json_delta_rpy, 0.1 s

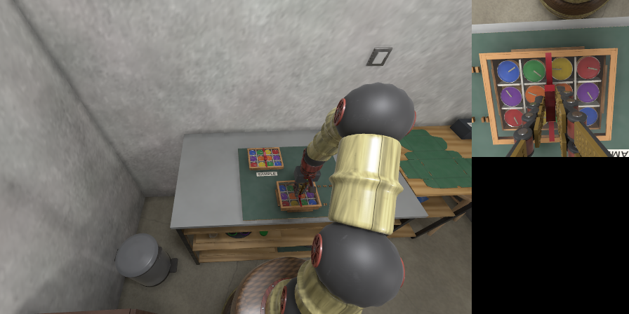R 434 -272 83, 4 -5 -100, 27 96 -4, 14. Base. Camera 49 163 943, 60 -20 -77, -31 -95 0

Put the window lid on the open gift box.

{"arm": {"position": {"x": 0.2, "y": 0.7, "z": -4.0}, "grip": 0.07}}
